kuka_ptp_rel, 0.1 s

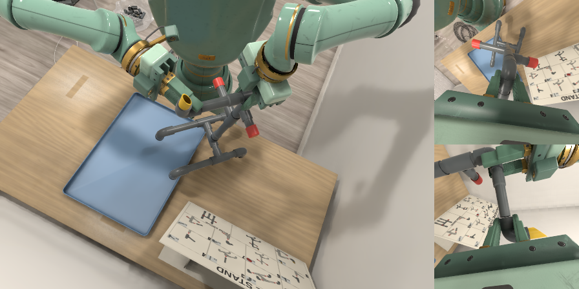R joints 106 50 -83 121 -131 31 -58, 539 -40 445, 59 78 -20, 6 20 98, 25. L joints 130 22 -96 81 -92 113 138, 491 66 419, -6 -18 -98, 91 40 -13, 24. Torso joints 291. Base. Camera 802 -47 921, -37 11 -92, -3 99 12

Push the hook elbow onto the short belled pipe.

R: PTP_REL {A1 0.02, A2 -0.28, A3 -0.15, A4 0.22, A5 -1.04, A6 0.24, A7 0.95}
R: GRIP(0.0)
L: GRIP(0.8)
